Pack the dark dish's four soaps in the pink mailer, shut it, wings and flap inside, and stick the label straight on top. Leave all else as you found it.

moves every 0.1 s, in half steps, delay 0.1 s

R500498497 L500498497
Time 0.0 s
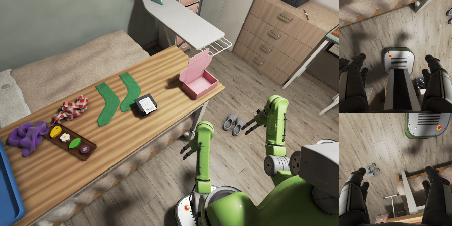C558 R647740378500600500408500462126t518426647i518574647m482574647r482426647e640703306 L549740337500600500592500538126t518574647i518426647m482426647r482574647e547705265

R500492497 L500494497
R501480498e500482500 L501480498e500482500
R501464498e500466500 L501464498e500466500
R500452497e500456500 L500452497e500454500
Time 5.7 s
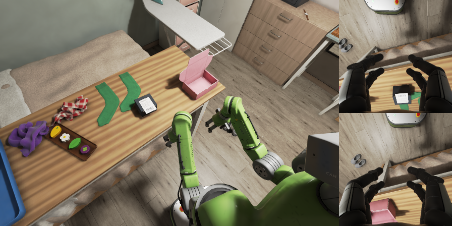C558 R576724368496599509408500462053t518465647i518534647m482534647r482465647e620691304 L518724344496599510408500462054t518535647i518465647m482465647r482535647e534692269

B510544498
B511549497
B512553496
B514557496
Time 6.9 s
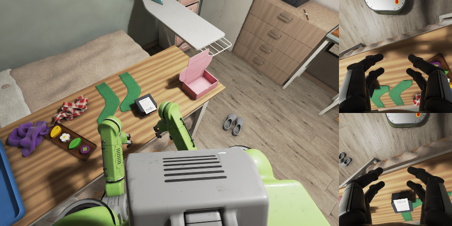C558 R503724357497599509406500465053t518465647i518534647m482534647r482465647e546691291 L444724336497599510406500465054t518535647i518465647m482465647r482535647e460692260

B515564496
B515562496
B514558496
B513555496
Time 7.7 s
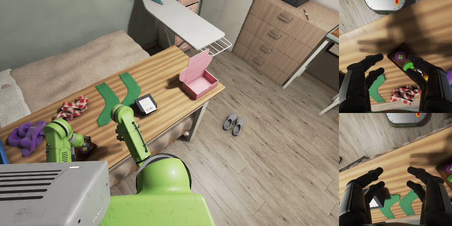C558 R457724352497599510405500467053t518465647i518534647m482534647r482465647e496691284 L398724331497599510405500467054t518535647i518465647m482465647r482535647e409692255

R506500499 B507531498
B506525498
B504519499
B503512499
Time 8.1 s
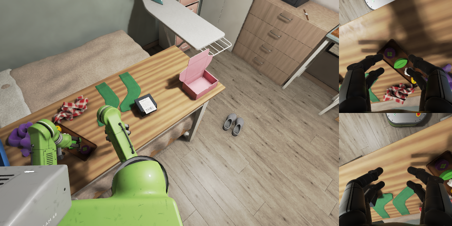C558 R443724350497599510405500468053t518465647i518534647m482534647r482465647e482691283 L383724330497599510405500468054t518535647i518465647m482465647r482535647e395692254

B501506499
hold
hold
hold
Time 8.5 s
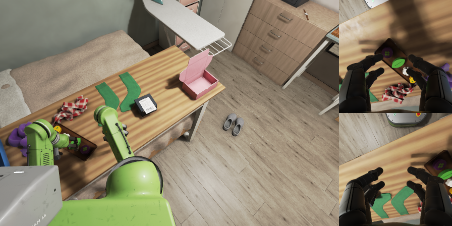C558 R441724350497599510405500468053t518465647i518534647m482534647r482465647e479691282 L381724330497599510405500468054t518535647i518465647m482465647r482535647e392692253

hold
hold
hold
hold
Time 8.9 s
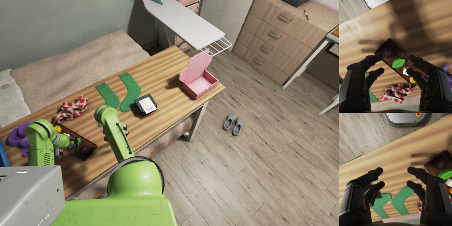C558 R441724350497599510405500468053t518465647i518534647m482534647r482465647e479691282 L382724330497599510405500468054t518535647i518465647m482465647r482535647e392692254

hold
R485506494500492500500t500499500i500501500m500501500r500499500 L493504507500506500500t500499500i500501500m500501500r500499500
R464514492500484500500t500494500i500507500m500507500r500494500 L480512518500512500500
R447520492498478499500t500488500i500512500m500512500r500488500 L469520527500516500500
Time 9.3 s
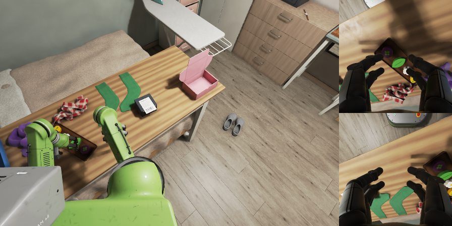C558 R439725349496599510407500464054t518465647i518535647m482535647r482465647e479691282 L380724331497599510404500471053t518535647i518466647m482466647r482534647e391692254

R436524490498474499500t500484500i500516500m500516500r500484500 L463522532500518500500
R430528488498472499500t500483500i500518500m500518500r500482500 L459524537502522501500
R427530486500470500500t500482500i500518500m500518500r500482500 L457526541502524501500
R424530486500468500500t500483500i500518500m500518500r500482500 L454528541502526501500
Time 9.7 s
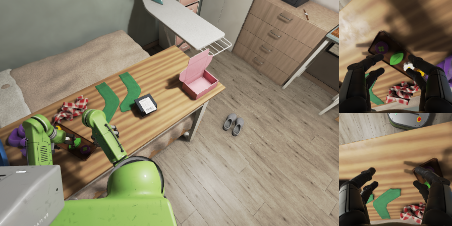C558 R424731348496600508415501447093t518445647i518554647m482554647r482446647e474693286 L372730339499600510401500486052t518534647i518466647m482466647r482534647e389694261

R424530486498468499500t500488499i500513499m500513499r500487499 L454528541502526501500
R423528485497468500500 L455528544503526500500
R424528486499468502500 L455528544503524500500
R426530487499468502500t500499500i500501500m500501500 L457528541503524502500
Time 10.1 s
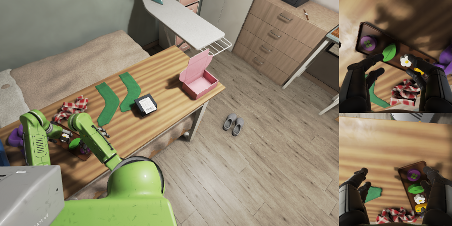C558 R407737345496600505431501428123t518431647i518569647m482569647r482431647e465695290 L362737349501600509400501505052t518534647i518466647m482466647r482534647e384694270

R429528487499470502500r500499500 L460524536503522502500
R438524488499472502500 L467520530502520501500
R448520491500476500500 L473516525502516501500
R461514492502484501500 L480512518502512501500
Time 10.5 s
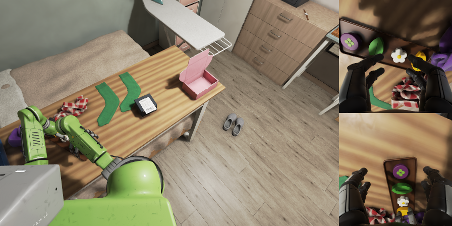C558 R392744342496600503448500415124t518430647i518570647m482570647r482430646e456694293 L354742357503600509402501521052t518534647i518466647m482466647r482534647e379692278

R475508494500488503500 L486508512502508501500
R489504495 L495502507502504501500
hold
hold
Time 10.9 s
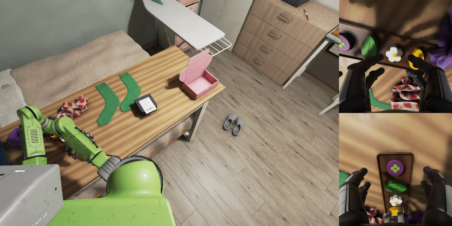C558 R387746342496600502454500411124t518430647i518570647m482570647r482430646e452694294 L351744360503599510403500526052t518534647i518466647m482466647r482534647e377691282

hold
L501498498
hold
R503500500
hold
R503498500
R503498500
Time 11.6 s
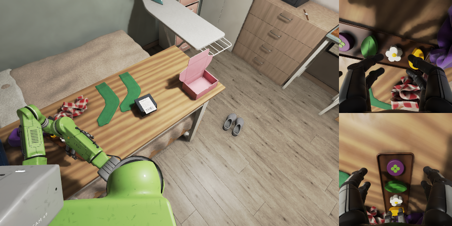C558 R387746342495600503454500411124t518430647i518570647m482570647r482430646e452694294 L351744360503599510403500526052t518534647i518466647m482466647r482534647e377691282

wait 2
R503524500
R502546501
R502552501
R500544500
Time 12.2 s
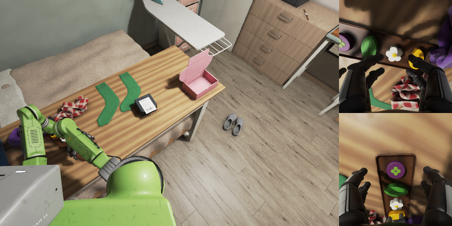C558 R387751342496600502454500411124t518430647i518570647m482570647r482430646e452696294 L351744360503599510403500526052t518534647i518466647m482466647r482534647e377691282

R501538498
R502532497
R502520497
hold
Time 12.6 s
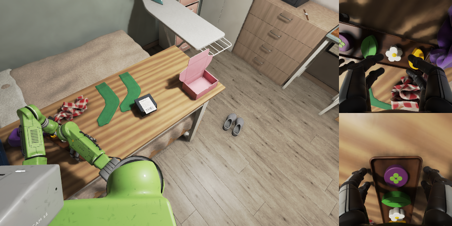C558 R387760342496600502454500411124t518430647i518570647m482570647r482430646e452699294 L351744360503599510403500526052t518534647i518466647m482466647r482534647e377691282

hold
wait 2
Rt500506500i500494500m500494500r500506500
Rt500512500i500489500m500489500r500512500
Rt500511500i500489500m500489500r500512500
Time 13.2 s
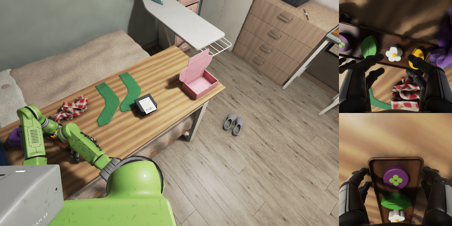C558 R387761342495600503454500411121t518431647i518568647m482568647r482431647e452699294 L351744360503599510403500526052t518534647i518466647m482466647r482534647e377691282

Rt500500501i500497502m500497502r500503502
Rt500505503i500488504m500488504r500511504
Rt500511503i500479504m500479504r500520504
R513498495t500513502i500478503m500478503r500522503
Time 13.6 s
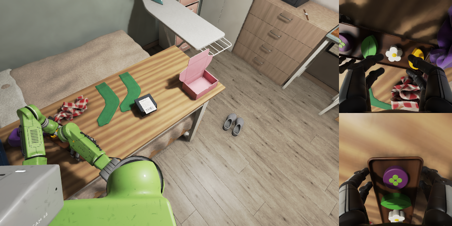C558 R387761342495600503454500411113t518436647i518565647m482564647r482436647e452699294 L351744360503599510403500526052t518534647i518466647m482466647r482534647e377691282

R529500486
R542500478m500480502
R547500474e537508475 Le499502502
R549500476
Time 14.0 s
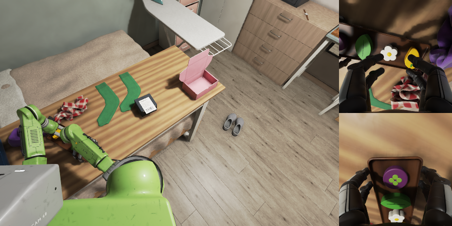C558 R392761340495600503454500411110t518437648i518563648m482563648r482437648e457701291 L351744360503599510403500526052t518534647i518466647m482466647r482534647e377691282

R547500474
R543500477
R537500482
R526500487
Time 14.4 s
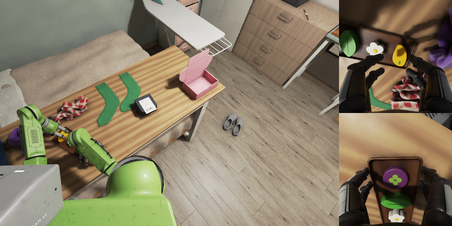C558 R402761335495600503454500411110t518437648i518563648m482563648r482437648e466703285 L351744360503599510403500526052t518534647i518466647m482466647r482534647e377692282

R515500493
hold
hold
hold
R501500498 L508516503500502500500
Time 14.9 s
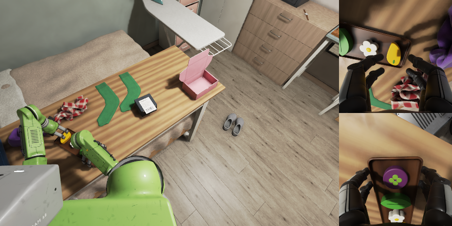C558 R405761333495600502454500411110t518437648i518563648m482563648r482437648e468704283 L351744360503599510403500526052t518534647i518466647m482466647r482534647e377692282

L513534506500504500500
L514538505
L508534503502502501500
L503532500
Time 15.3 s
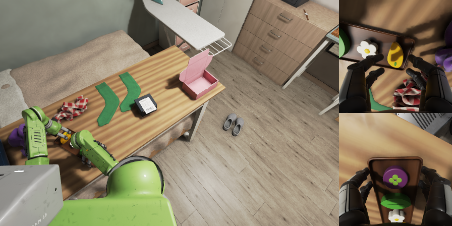C558 R405761333495600502454500411110t518437648i518563648m482563648r482437648e468704283 L353750361503600509404500528052t518534647i518466647m482466647r482534647e377693282

L501532498
L501530498
L501526498
L501516498
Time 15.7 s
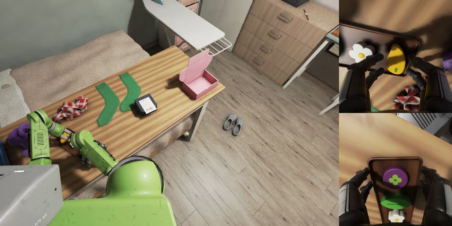C558 R405761333495600502454500411110t518437648i518563648m482563648r482437648e468704283 L353756361503599510404500528052t518534647i518466647m482466647r482534647e377696282

hold
hold
Lt500497500i500503500m500503500r500497500
Lt500491500i500509500m500509500r500491500
